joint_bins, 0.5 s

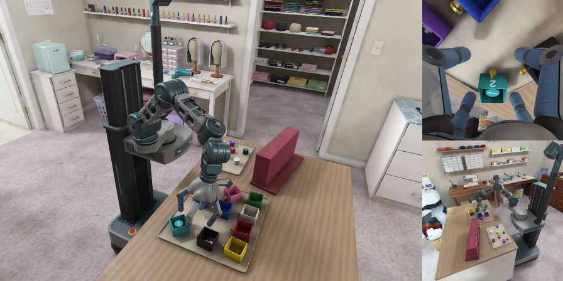R joints 79 -62 38 84 29 62 44, 463 -374 54, -17 -19 -97, 8 -98 17, 95, tips 0 -57 158, 57 0 158, 0 57 158, -56 0 158. Torso joints 525. Base. Camera 765 -961 744, -35 79 -50, 90 43 5

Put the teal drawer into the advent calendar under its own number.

129 128 134 130 122 121 134 150 128 128 128 128 128 128 128 128 128 128 128 128 128 128 128 128
